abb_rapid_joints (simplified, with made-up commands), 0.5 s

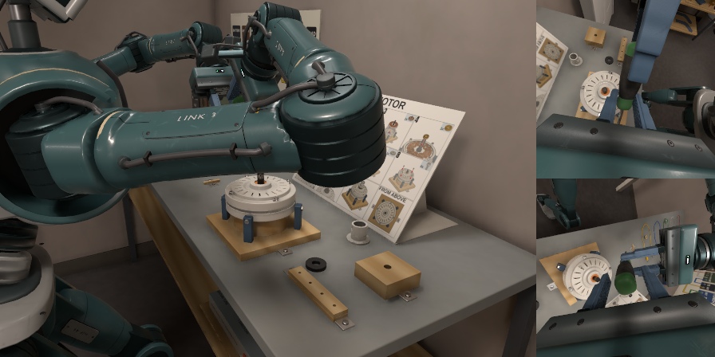R joints 101 47 -77 119 -60 61 73, 361 -23 281, -1 71 -70, 0 70 71, 55. L joints 104 46 -85 120 -62 59 -18, 362 22 244, -2 -65 -76, -100 1 1, 26. Torso joints 322. Base. Camera 50 -731 436, 44 82 -36, 88 -47 0
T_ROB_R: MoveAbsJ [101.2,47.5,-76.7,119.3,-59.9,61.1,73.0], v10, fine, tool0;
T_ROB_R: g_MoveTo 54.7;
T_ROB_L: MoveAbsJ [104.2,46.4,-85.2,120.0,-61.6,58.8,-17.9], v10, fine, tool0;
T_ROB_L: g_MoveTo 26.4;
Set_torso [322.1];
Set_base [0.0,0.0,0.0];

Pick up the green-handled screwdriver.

T_ROB_R: MoveAbsJ [101.0,45.7,-79.2,120.0,-62.4,58.1,74.4], v40, fine, tool0;
T_ROB_L: MoveAbsJ [104.0,46.4,-85.3,120.1,-61.7,58.6,-18.0], v10, fine, tool0;
T_ROB_L: g_MoveTo 0.0;
Set_torso [323.3];
Set_base [0.0,0.2,0.0];
